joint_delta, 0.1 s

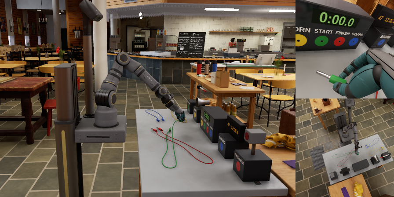R joints -66 35 -56 119 -2 9 81, 523 79 84, 26 25 -93, 67 -74 -1, 2, tips 14 30 103, 14 51 104, 6 38 53. Torso joints 523. Base. Camera 207 -1450 588, 6 97 -23, 100 -6 2

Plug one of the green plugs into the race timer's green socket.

R421663413396593669727498t502515494i503485494m500499501 B500500500
